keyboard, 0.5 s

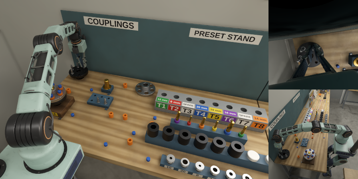R -357 710 1087, 2 99 14, 99 0 -17, 10. Base. Camera 797, 0 66 75, 100 1 0

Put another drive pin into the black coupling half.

> f5 x10
